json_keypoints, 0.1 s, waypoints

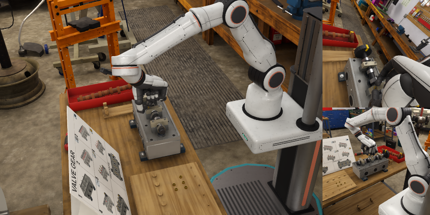R 560 0 152, 0 1 -100, -73 -69 -1, 2, tips 25 50 155, 25 84 157, 9 62 94, -14 59 83, -32 58 74. Base. Camera 758 1172 958, -17 -81 -56, -97 24 -5
{"arm": {"points": [559.8, -1.0, 271.5, 568.1, 8.0, 151.6, 551.9, -7.3, 151.4], "thumb": [24.9, 49.5, 154.6], "index": [25.4, 83.8, 156.6], "middle": [9.4, 62.3, 94.0], "ring": [-14.3, 59.1, 83.5], "little": [-31.8, 57.9, 74.4]}, "base": [0.0, 0.0, 0.000]}

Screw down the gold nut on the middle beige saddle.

{"arm": {"points": [558.9, -1.6, 272.2, 560.4, 9.3, 152.2, 556.7, -12.6, 152.2], "thumb": [25.0, 50.1, 154.6], "index": [25.7, 82.4, 156.6], "middle": [8.9, 62.4, 99.2], "ring": [-14.3, 57.4, 92.1], "little": [-29.8, 54.7, 81.2]}, "base": [0.1, 0.2, 0.001]}
